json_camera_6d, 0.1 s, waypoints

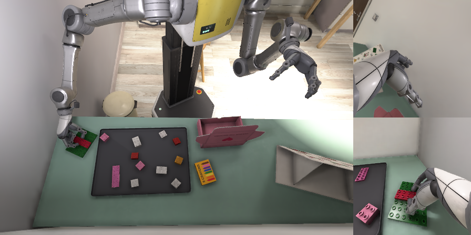R -467 116 954, 42 64 64, -50 76 -42, 14, tips 16 30 122, 18 71 125, 7 48 68, -11 47 60. L 375 -111 639, -55 81 -21, -83 -47 31, 104, tips 9 10 133, 25 -112 135, 6 -113 135, -11 -113 131. Base. Camera 943, 5 -45 -89
{"right": {"position": [-0.467, 0.116, 0.954], "rotation": [0.758, 0.141, -0.637, -0.496, 0.759, -0.422], "gripper": 0.014, "thumb": [0.016, 0.030, 0.122], "index": [0.018, 0.071, 0.125], "middle": [0.007, 0.048, 0.068], "ring": [-0.011, 0.047, 0.060]}, "left": {"position": [0.375, -0.111, 0.639], "rotation": [-0.147, -0.343, -0.928, -0.825, -0.475, 0.306], "gripper": 0.104, "thumb": [0.009, 0.010, 0.133], "index": [0.025, -0.112, 0.135], "middle": [0.006, -0.113, 0.135], "ring": [-0.011, -0.113, 0.131]}, "base": [0.000, 0.000, 0.000]}

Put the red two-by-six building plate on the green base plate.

{"right": {"position": [-0.467, 0.116, 0.954], "rotation": [0.758, 0.141, -0.637, -0.496, 0.759, -0.422], "gripper": 0.018, "thumb": [0.016, 0.025, 0.122], "index": [0.018, 0.076, 0.124], "middle": [0.007, 0.047, 0.072], "ring": [-0.011, 0.046, 0.064]}, "left": {"position": [0.375, -0.111, 0.639], "rotation": [-0.147, -0.344, -0.927, -0.825, -0.474, 0.306], "gripper": 0.104, "thumb": [0.009, 0.010, 0.133], "index": [0.025, -0.112, 0.135], "middle": [0.006, -0.113, 0.135], "ring": [-0.011, -0.113, 0.131]}, "base": [0.000, -0.001, 0.001]}
